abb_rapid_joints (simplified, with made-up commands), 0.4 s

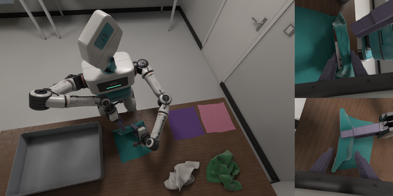R joints 133 24 -118 132 87 -49 17, 381 -16 900, 38 26 -89, 92 -2 39, 68. L joints 84 14 -90 54 132 -109 -37, 405 47 851, -73 -26 -63, -65 1 76, 38. Torso joints 250. Base. Camera 752 -38 1888, -46 23 -86, 35 93 6
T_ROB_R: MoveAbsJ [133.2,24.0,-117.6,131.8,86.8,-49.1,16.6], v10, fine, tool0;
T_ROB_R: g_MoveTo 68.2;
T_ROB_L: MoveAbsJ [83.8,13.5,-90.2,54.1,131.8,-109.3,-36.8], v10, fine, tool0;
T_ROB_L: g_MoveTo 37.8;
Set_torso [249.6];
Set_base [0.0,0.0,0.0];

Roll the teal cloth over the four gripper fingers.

T_ROB_R: MoveAbsJ [133.3,23.7,-117.7,132.5,85.4,-49.0,18.0], v10, fine, tool0;
T_ROB_L: MoveAbsJ [83.5,13.2,-90.1,53.1,132.2,-110.0,-37.1], v10, fine, tool0;
T_ROB_L: g_MoveTo 30.2;
